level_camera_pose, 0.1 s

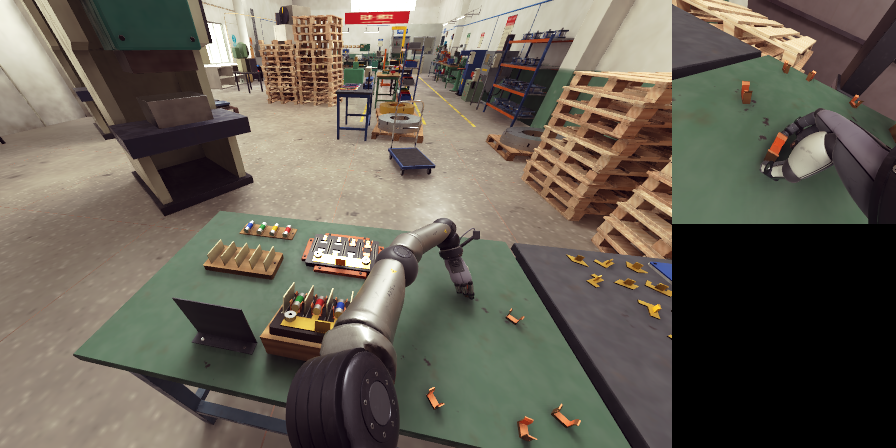R 404 583 418, 46 88 -7, -14 0 -99, 25, tips 13 13 105, 13 65 105, 6 36 62, -8 34 55. Base. Head -80 38. Camera 1457, 0 62 79, 100 0 0
R601646355546588493486500401025t500500500i500500500m500500500r500500500 B500500500 E500500

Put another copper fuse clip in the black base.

R601646355546588493486500401020t500505500i500495500
